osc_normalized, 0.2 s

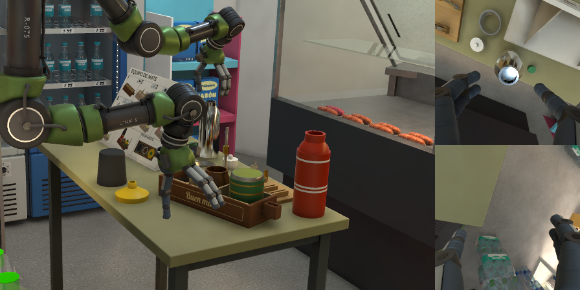R 396 -148 116, 32 -27 -91, 71 -57 41, 126, tips 0 -75 146, 12 74 147, -12 74 147. L 527 603 233, 3 -2 -100, -69 72 -4, 84, tips 0 51 145, 12 -50 147, -12 -50 147. Base. Camera 250 -1534 666, 14 95 -28, 99 -13 5

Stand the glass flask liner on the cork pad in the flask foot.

[0.000, 0.000, 0.000, 0.000, 0.000, 0.000, -1.00, 0.000, 0.000, 0.000, 0.000, 0.000, 0.000, 0.000, 0.000, 0.000, -0.004, 0.003, -0.045, 0.002, 0.024, 0.016, -0.33, 0.000, 0.000, 0.000, 0.000, 0.000, 0.000, 0.000, 0.000, 0.000, 0.000, 0.000, 0.000]
